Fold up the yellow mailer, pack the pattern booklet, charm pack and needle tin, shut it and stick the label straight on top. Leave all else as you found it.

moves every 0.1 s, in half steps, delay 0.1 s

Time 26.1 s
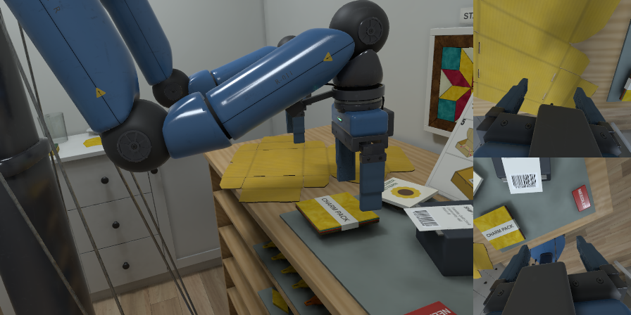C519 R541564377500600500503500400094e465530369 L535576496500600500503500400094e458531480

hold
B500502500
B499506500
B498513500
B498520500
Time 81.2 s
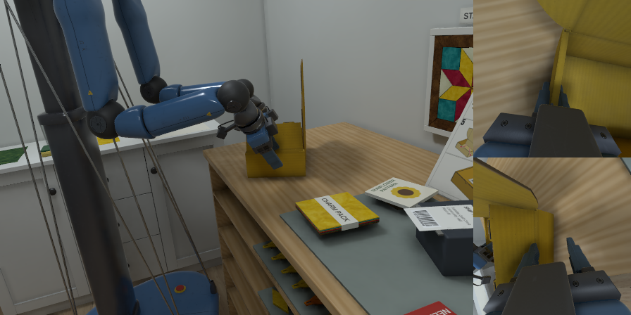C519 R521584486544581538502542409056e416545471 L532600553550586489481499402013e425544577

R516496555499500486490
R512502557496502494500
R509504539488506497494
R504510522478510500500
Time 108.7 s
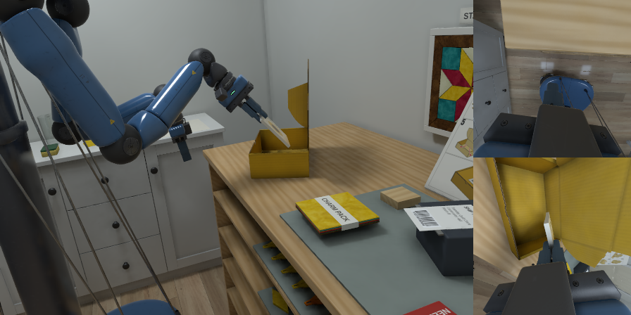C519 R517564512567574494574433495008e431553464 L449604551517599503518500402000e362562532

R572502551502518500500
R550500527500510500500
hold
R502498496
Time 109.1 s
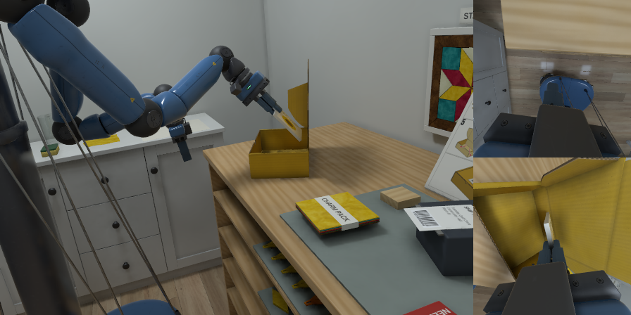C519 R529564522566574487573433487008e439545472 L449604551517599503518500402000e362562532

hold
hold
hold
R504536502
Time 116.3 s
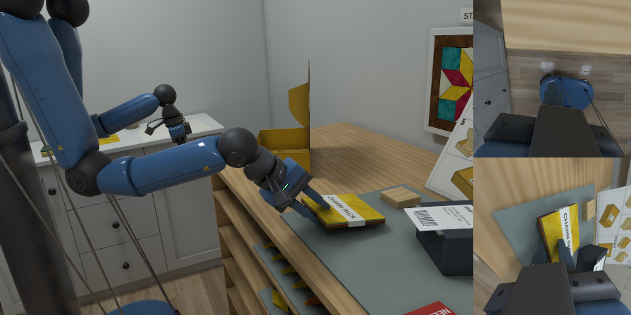C519 R536595421567573514571431516024e419563428 L448604551517599503518500402000e362562532

R502506500
R508494501
R514478503
R518472505
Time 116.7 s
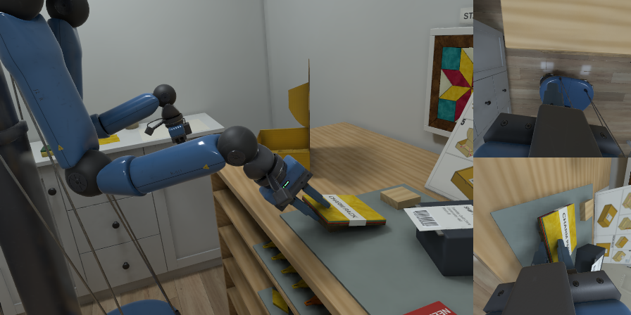C519 R536593421567573514571431516022e420563427 L449604551517599503518500402000e362562532

R522466504
R522462504
R514474503
hold
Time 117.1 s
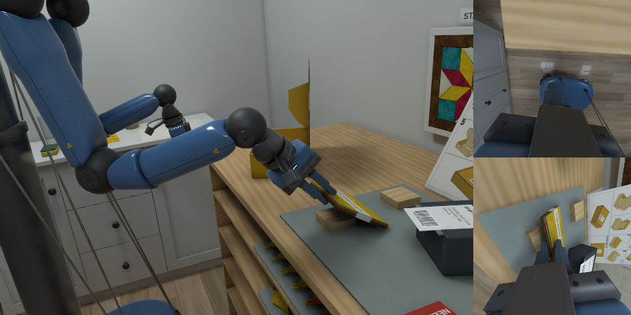C519 R541586422566574515572432516014e426561427 L449604551517599503518500402000e362562532

hold
hold
hold
hold
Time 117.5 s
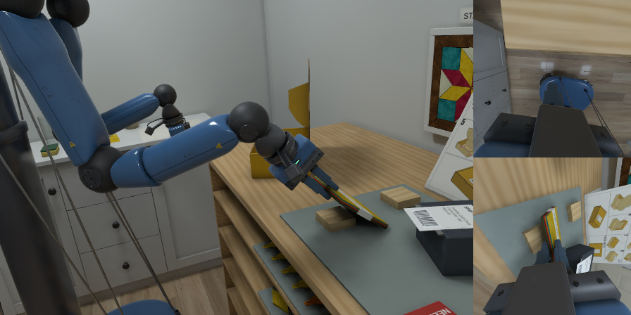C519 R541584422566574515572432516013e426561427 L449604551517599503518500402000e362562532

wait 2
R500458500
R502416502
R499400512
R488404525500502500500
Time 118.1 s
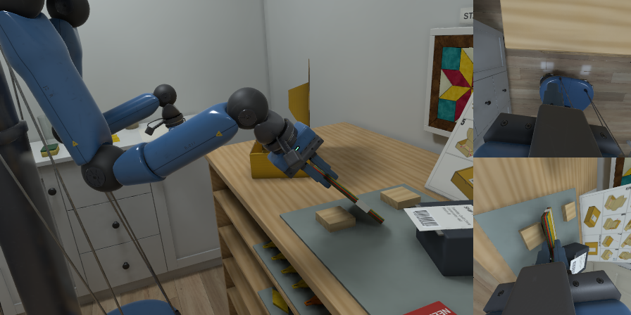C519 R541573422565574514572433516012e431560426 L449604551517599503518500402000e362562532

R469430548500506500500
R453458570500508500500
R444480580500508500500
R442492582500508500500
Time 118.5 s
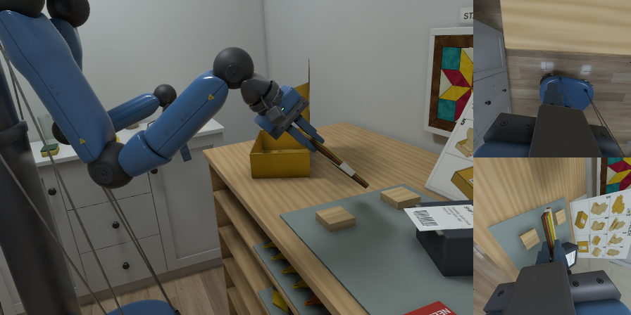C519 R534560434566574511573433513012e427561431 L449604551517599503518500402000e362562532

R442498582502508500500
R442500580502508500500
R442500580500508500500
R442498582500508500500
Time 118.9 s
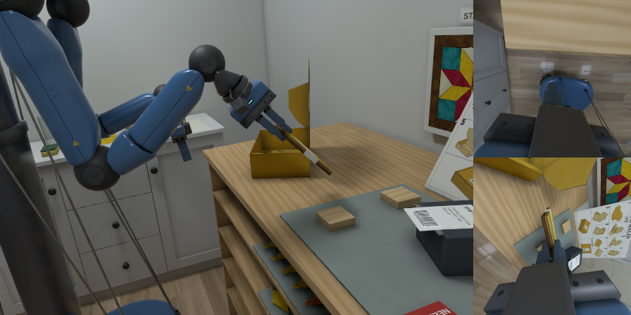C519 R521560453566574507574433508012e417563435 L449604551517599503518500402000e362562532

R444498584500508500500
R450500588500508500500
R464500591502508500500
R483498595502510500500
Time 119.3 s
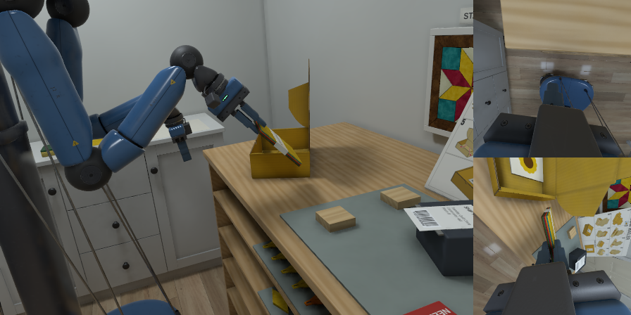C519 R510559469567574502574433504012e414563437 L449604551517599503518500402000e362562532

R503498598500510500500
R521498597500510500500
R535500594502512500500
R544498589502512500500
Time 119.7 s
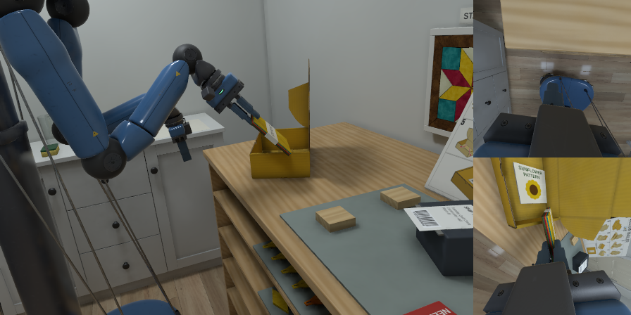C519 R510559490567574497574433497011e421561448 L449604551517599503518500402000e362562532

R546496587500510500500
R546496587500510500500
R548498589502510500500
R544498581502510500500
